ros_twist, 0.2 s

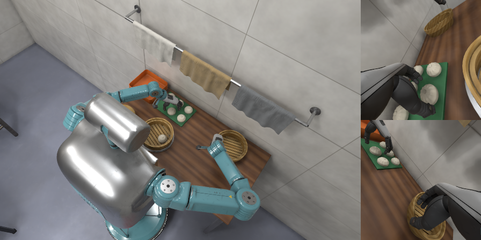R 462 -239 132, 0 0 -100, 97 26 0, 36, tips 15 21 125, 21 72 125, 4 72 125. L 544 120 53, 0 0 -100, -71 71 0, 69, tips 15 -5 124, 21 -89 126, 4 -89 125. Base. Camera -130 -379 1372, 42 27 -87, 62 -79 6

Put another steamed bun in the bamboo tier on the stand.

right_twist: {linear: {x: 0.000, y: 0.000, z: 0.000}, angular: {x: 0.00, y: 0.00, z: 0.00}}
right_gripper: {position: 0.036}
right_thumb: {thumb_x: 0.000, thumb_y: 0.000, thumb_z: 0.000}
right_index: {index_x: 0.000, index_y: 0.000, index_z: 0.000}
right_middle: {middle_x: 0.000, middle_y: 0.000, middle_z: 0.000}
left_twist: {linear: {x: 0.001, y: -0.001, z: -0.040}, angular: {x: 0.00, y: 0.00, z: 0.00}}
left_gripper: {position: 0.070}
left_thumb: {thumb_x: 0.005, thumb_y: -0.002, thumb_z: 0.000}
left_index: {index_x: 0.000, index_y: 0.000, index_z: 0.000}
left_middle: {middle_x: 0.000, middle_y: 0.000, middle_z: 0.000}
cmd_vel: {linear: {x: 0.000, y: 0.000}, angular: {z: 0.00}}
